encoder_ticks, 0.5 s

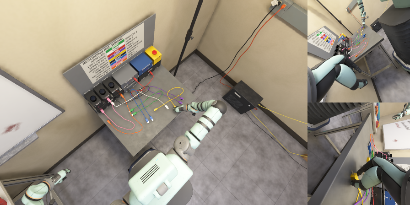R joints 59 108 -122 106 -119 -39 159, 298 -498 12, 54 -20 -82, 35 94 0, 4, tips 13 26 105, 13 48 105, 6 38 53. L joints 119 102 -123 103 -56 71 86, 411 368 236, 0 0 -100, -26 97 0, 13, tips 13 -22 104, 13 -57 105, 5 -37 62. Torso joints 264. Base. Camera 158 -14 1304, 22 -27 -94, -68 -73 6
2724,3271,656,3259,693,1610,3861,4,13,26,105,13,48,105,6,38,53,3404,3212,648,3221,1409,2851,3031,13,13,-22,104,13,-57,105,5,-37,62,264,0,0,2048

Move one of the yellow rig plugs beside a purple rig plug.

2723,3269,656,3257,695,1610,3859,16,12,19,105,12,59,105,6,38,55,3405,3212,648,3221,1408,2851,3031,13,12,-22,104,12,-57,105,5,-37,62,264,0,0,2048
